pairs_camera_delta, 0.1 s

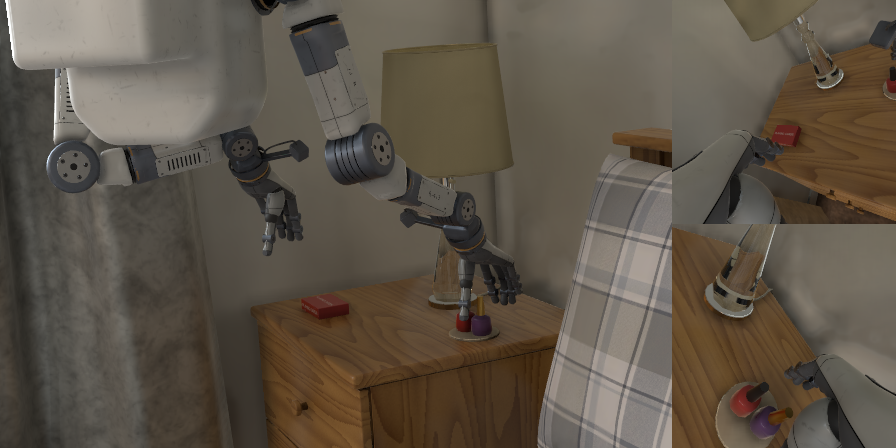R 255 143 1962, 6 98 20, 61 -19 77, 96, tips 15 -12 123, 21 106 124, 4 106 125, -13 107 122, -28 104 102. L -93 30 1928, 7 98 19, -38 21 -90, 96, tips 15 12 123, 21 -106 124, 4 -106 125, -13 -107 122, -28 -104 102. Camera 595, -7 -98 -19

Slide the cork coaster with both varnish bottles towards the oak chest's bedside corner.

R: position x=+1 y=+27 z=+6 rotation rx=+0.0 ry=+0.0 rz=-0.2 | L: position x=+0 y=+0 z=+0
